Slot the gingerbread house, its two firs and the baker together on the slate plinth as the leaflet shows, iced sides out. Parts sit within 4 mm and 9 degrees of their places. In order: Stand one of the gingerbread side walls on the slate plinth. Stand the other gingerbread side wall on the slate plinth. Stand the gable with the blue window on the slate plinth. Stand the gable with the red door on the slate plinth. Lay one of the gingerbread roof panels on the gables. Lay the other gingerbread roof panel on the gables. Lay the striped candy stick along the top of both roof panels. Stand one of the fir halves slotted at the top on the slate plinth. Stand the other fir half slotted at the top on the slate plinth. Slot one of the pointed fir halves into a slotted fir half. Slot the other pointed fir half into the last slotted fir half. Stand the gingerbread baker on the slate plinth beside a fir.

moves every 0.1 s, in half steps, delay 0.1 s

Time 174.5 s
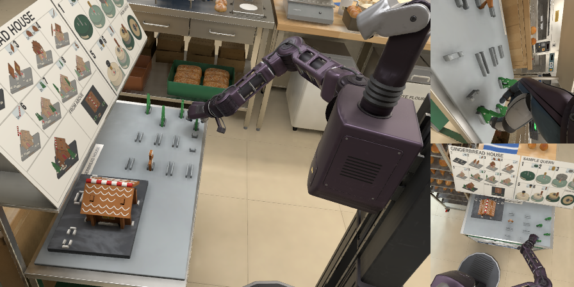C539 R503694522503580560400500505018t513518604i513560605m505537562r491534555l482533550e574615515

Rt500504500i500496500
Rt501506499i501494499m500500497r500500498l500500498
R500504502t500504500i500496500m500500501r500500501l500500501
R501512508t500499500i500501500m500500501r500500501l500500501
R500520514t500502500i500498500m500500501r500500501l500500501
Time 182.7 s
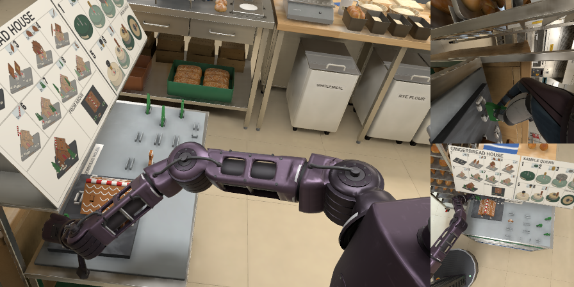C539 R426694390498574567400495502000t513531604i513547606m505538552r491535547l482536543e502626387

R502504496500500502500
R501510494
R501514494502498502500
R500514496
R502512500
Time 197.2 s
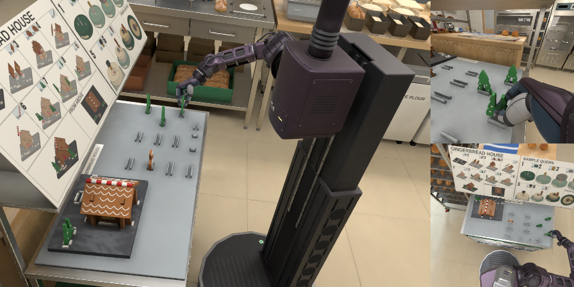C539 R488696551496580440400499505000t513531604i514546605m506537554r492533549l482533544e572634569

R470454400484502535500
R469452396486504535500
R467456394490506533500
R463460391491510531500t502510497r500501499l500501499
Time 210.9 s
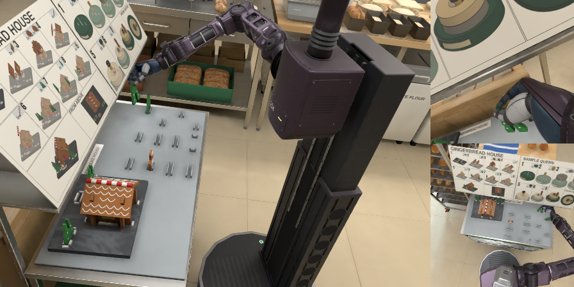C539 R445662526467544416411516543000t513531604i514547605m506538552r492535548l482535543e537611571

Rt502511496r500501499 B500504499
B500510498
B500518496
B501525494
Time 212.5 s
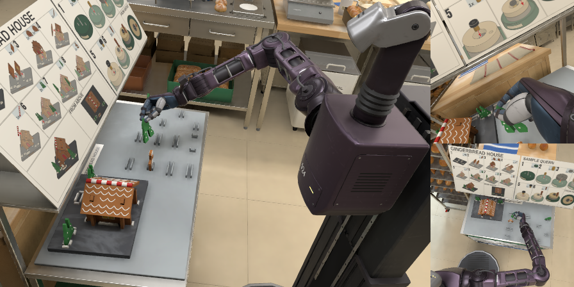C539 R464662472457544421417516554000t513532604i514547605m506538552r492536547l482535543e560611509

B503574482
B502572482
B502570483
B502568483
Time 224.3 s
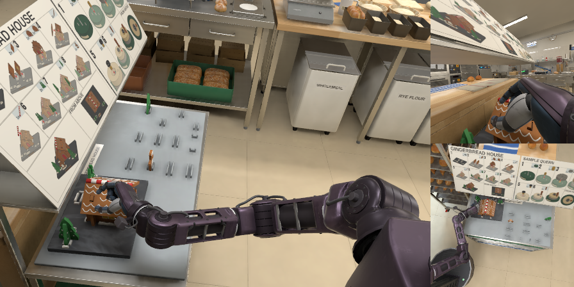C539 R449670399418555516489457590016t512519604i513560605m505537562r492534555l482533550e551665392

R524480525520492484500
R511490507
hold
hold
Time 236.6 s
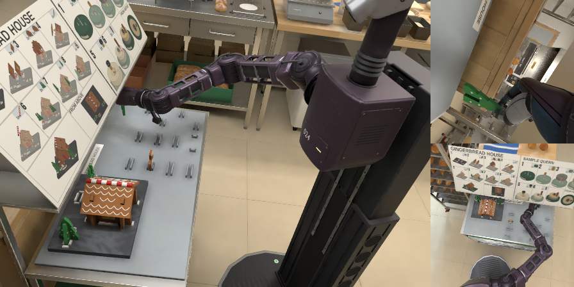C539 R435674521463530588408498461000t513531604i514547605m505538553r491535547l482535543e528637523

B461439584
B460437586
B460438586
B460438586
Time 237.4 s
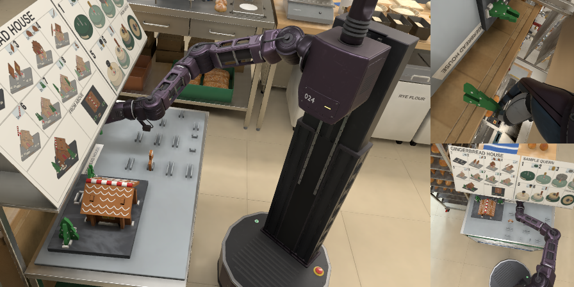C539 R421674490425530559437498422000t513531604i513547605m505538553r491535547l482535543e501637536

B466448573
B468450569
B470454564
B473460556
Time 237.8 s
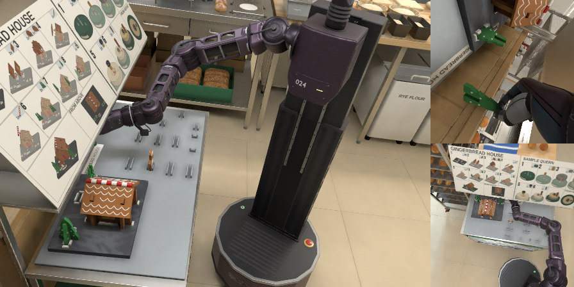C539 R420674474414530542456498410000t513531604i513547605m505538553r491535547l482535543e489637537

B475464551
B478470543
B482475535
B486481528
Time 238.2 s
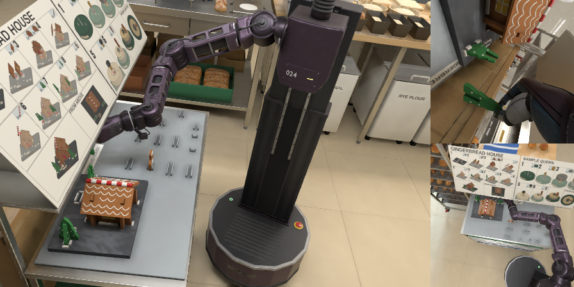C539 R421674463409531527471498404000t513531604i513547605m505538553r491535547l482535543e478637536

B490486521
B494492511
hold
hold
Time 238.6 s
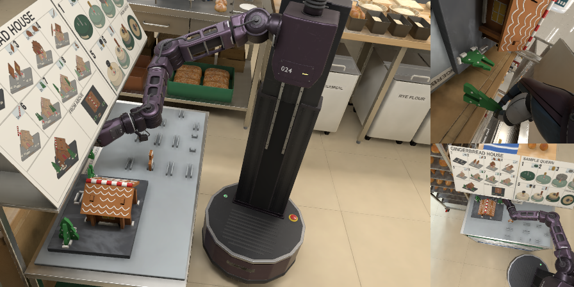C539 R422674460407531522476498403000t513531604i513547605m505538553r491535547l482535543e476637535

hold
R526470487500490504500
R541446476501480508500
R529448469500474502500
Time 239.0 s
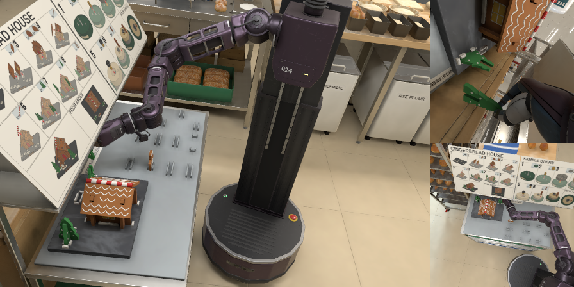C539 R425671458406529519479498402000t513531604i513547605m505538553r491535547l482535543e475636537

R501474472499476494500
R482492482497482488500
R483500494498490486500
R492500501497496490500
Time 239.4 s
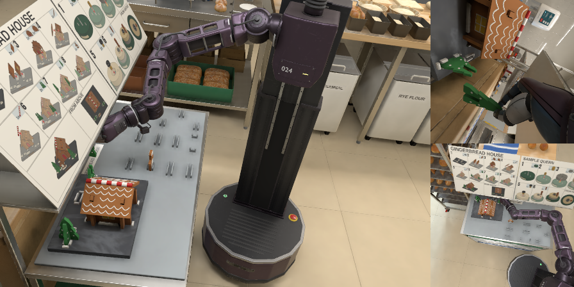C539 R425666453406533506493497400000t513531604i513547605m505538553r491535547l482535543e474632538

R498498504
R502498502
hold
hold
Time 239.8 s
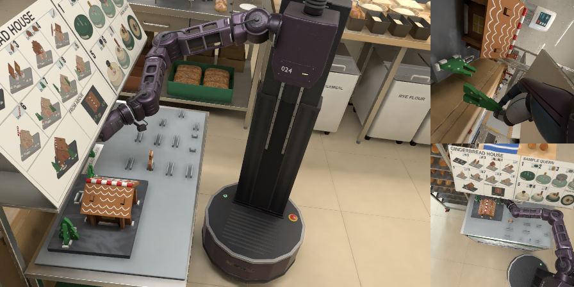C539 R424667453407536504494497400000t513531604i513547605m505538553r491535547l482535543e474632539

hold
R510500485500498500500
R517500470
R523500458500496500500
R522500460498496500500
R518500468498496500500
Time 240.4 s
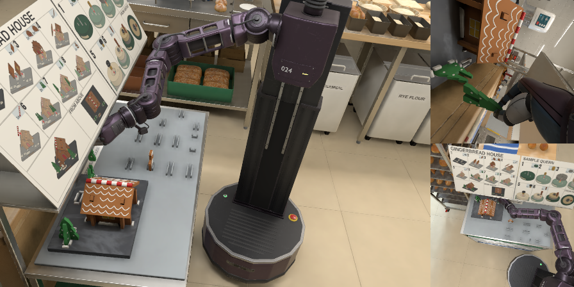C539 R426667447407537503496497400000t513531604i513547605m505538553r491535547l482535543e475634534

R512498479
R509498489500498500500
hold
R504498498
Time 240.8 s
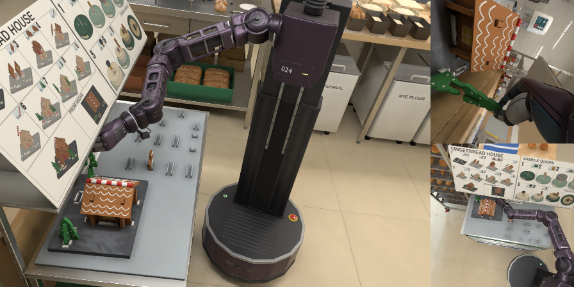C539 R428667443407537501497496400000t513531604i513547605m505538553r491535547l482535543e476635531

hold
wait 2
R502504502500500502500
R502508502
R502510502
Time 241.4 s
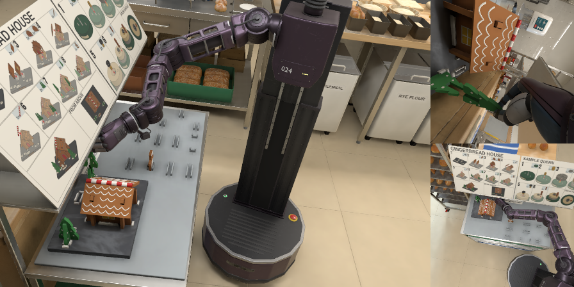C539 R428668443407536501497496400000t513531604i513547605m505538553r491535547l482535543e476636531

R502510500
R502508500
R502506500
hold
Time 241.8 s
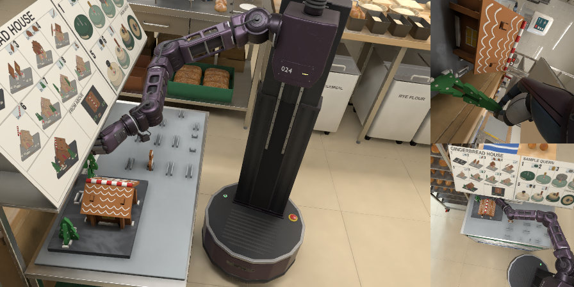C539 R428670443407536501497496400000t513531604i513547605m505538553r491535547l482535543e476637531

R504500500
hold
hold
hold
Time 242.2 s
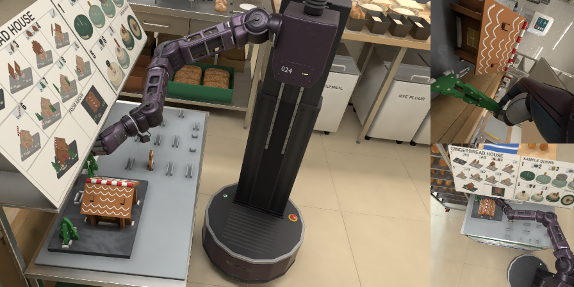C539 R428670443407536501497496400000t513531604i513547605m505538553r491535547l482535543e477637531

R502508500
R502518502500500498500
R502526502
R502526502
R504526500
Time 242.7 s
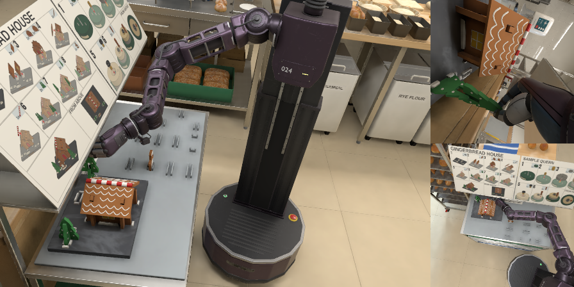C539 R428674444407537501497496400000t513531604i513547605m505538553r491535547l482535543e477639530

R504524500
R502518500
R502510500
R502504500
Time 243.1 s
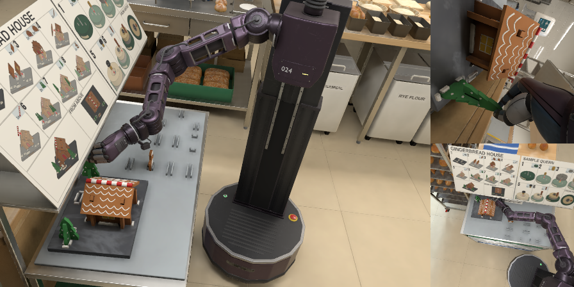C539 R429678443407537501497496400000t513531604i513547605m505538553r491535547l482535543e478641530

hold
hold
hold
R502510500
R502522500500502500500
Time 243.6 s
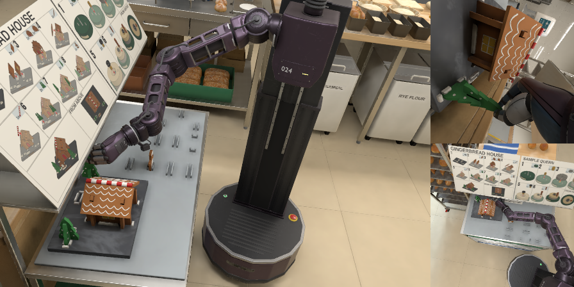C539 R428679443407537501497496400000t513531604i513547605m505538553r491535547l482535543e479641529

R502530500
R502528500500502502500
R502520500
R502512500
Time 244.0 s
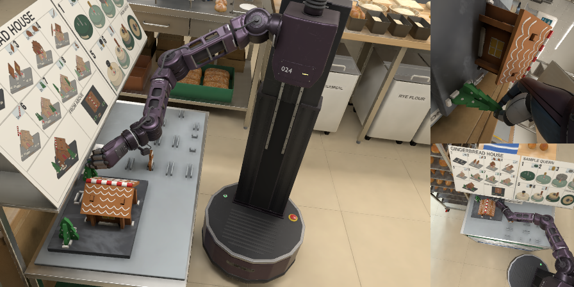C539 R428684443407537502496496400000t513531604i513547605m505538553r491535547l482535543e481644528

hold
hold
hold
Rt502508497i502492497
Rt501503499i501497499
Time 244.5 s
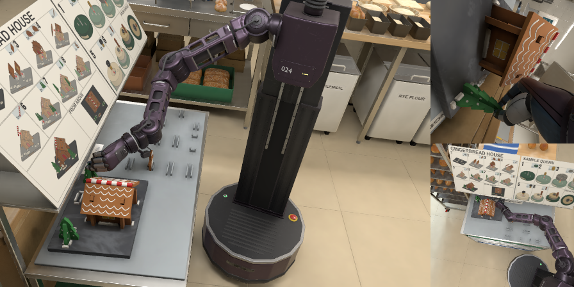C539 R428685443407536502496496400000t513531604i514547605m505538553r491535547l482535543e481645527

Rt500499500i500501500
Rt500497500i499503500
Rt500495500i499505500
Rt500493500i499507500m500499504r500500501l500499501
Rt500496500i499505500m500499503r500499505l500498505
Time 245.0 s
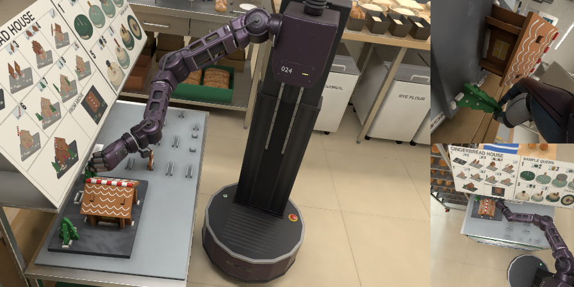C539 R428685443407536502496496400006t513526604i513552605m505538553r491535547l482535543e481645527

Rm500499507r500500504l500499503
R506496501m500500504r500499503
R518488500500498498500m500500503r500500502l501500501e491488505
R532478499500494498500t500495501i500505500m500500502
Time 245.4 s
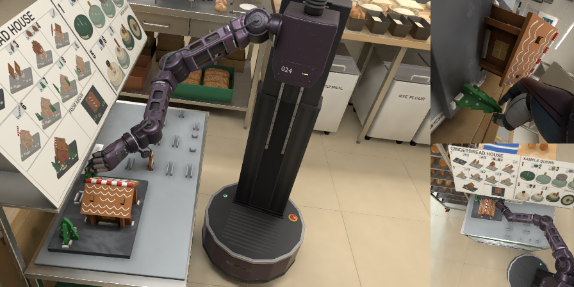C539 R429685443407537502497496400009t513524604i513555605m506537559r491534552l482533546e481644528

R534470498499482494500r500500502
R530470497499472490500t500496500m500500502r500500502l500500501
R522478500499464490500m500500502l500500501
R522486504497460494500r500500502l500500501
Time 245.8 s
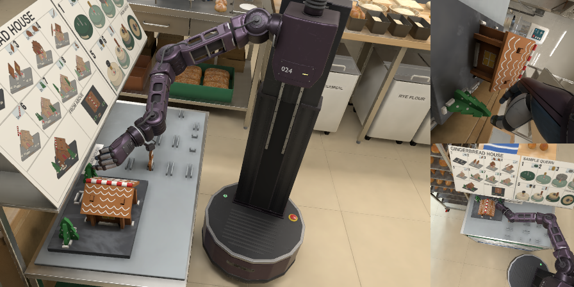C539 R435680442410541487512495401016t513520604i513560605m506537561r491534554l482533548e477639534

R523496509496458498500l500500501
R525498513498458498500l500500501
R529502515500458498500l500500501
R532502518500458498500
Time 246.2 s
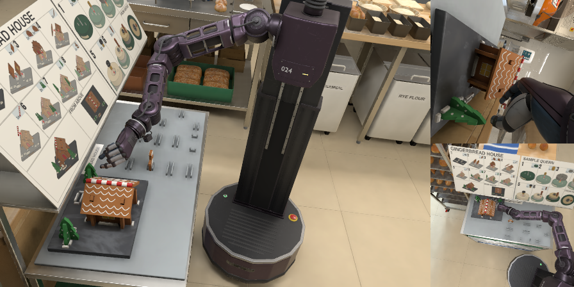C539 R440680443418543463538494408016t513520604i513560605m506536562r491534555l482533549e475635542

R536504522500458498500l501500501
R539504526502458500500
R543506531502458500500
R545506535502458500500
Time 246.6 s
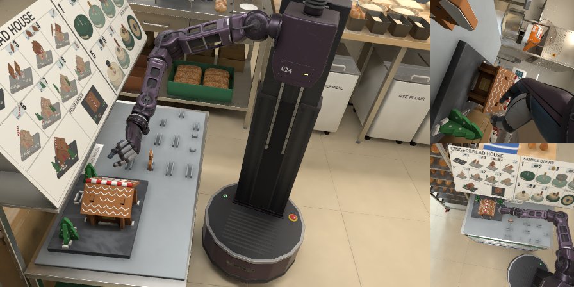C539 R447681447431543442562494422016t513520604i513560605m506536562r491534556l482533550e475636551

R544508541500458500500
R545508545498460502500
R545508549496460502500
R545506551496460502500
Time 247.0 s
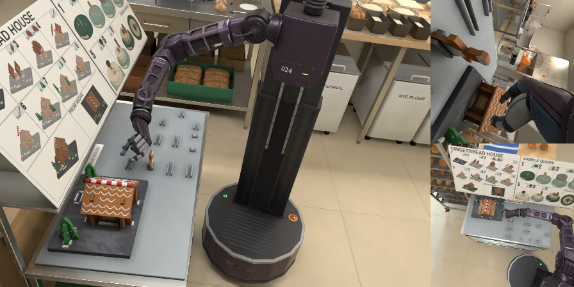C539 R456683455449543425581494442016t513520604i513560605m506536562r491534556l482533550e480642560

R542506555494460503500e524526537
R542508559494458503500
R540512563492458501500
R535514564492460501500
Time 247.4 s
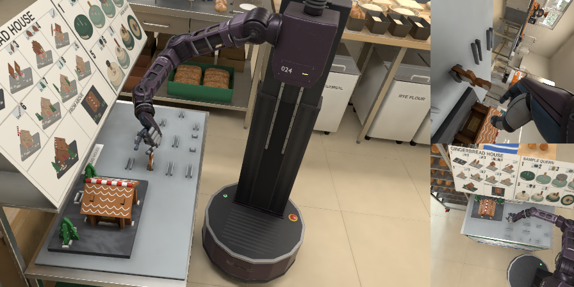C539 R465684466471539413594494466016t513520604i513560605m506536562r491534556l482533550e484645567

R527524565493460505500
R520530560497462508500
R509532543499470510500
R503528525503480508500
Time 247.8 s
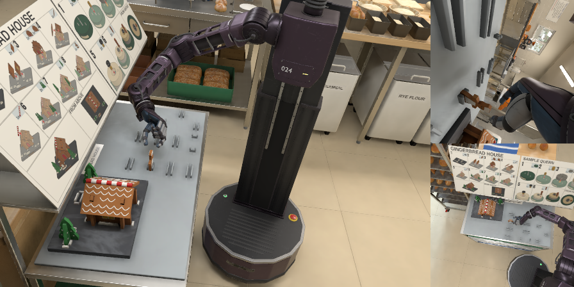C539 R469688477490536407599497488016t513520604i513560605m506536562r491534556l482533550e485646570

R501518510503490506500
hold
R502502500500498502500
hold
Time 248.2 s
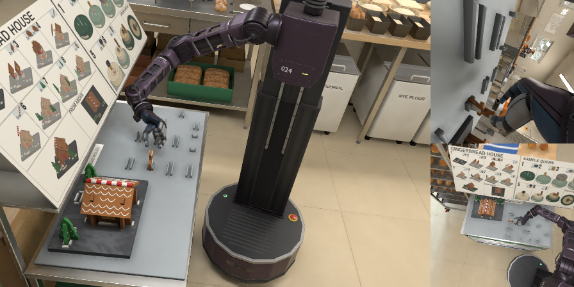C539 R469691480494537407600501494016t513520604i513560605m506536562r491534556l482533550e485646569

hold
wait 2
R500500498
hold
R500500498
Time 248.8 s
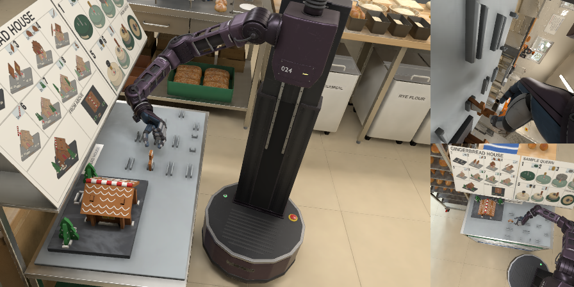C539 R469692479495537407600501495016t513520604i513560605m506536562r491534556l482533550e485647568

hold
hold
R501502488t500504500i500494500
R500506478
R499510468t500504500
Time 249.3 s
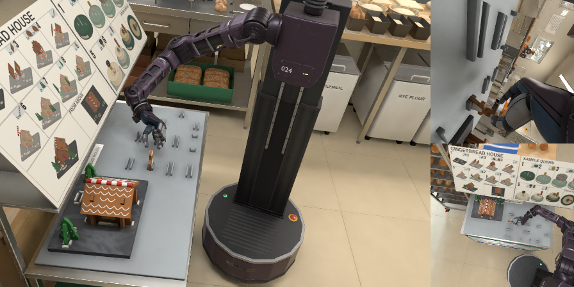C539 R469692477495537407600501495012t513522604i513556606m506536562r491534556l482533550e485648566

R500514464i500496499
R499512468t500507499i501492498m500500499r500500498l500500499
R501508476t500501500i500498500m499500500r500499500l500499500
R501504486t501504499i501495499m500500499r500500499l500500499
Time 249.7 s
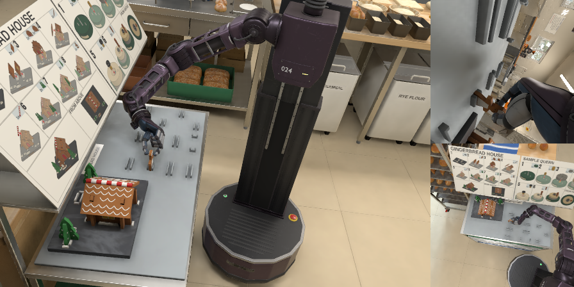C539 R468694472495537407600501495004t513526604i513550604m506536562r491534555l482533550e485650561

Rt500498501i499504501m500500501r500500501l500500501
hold
Rt500502501i500498501
Rt500505500
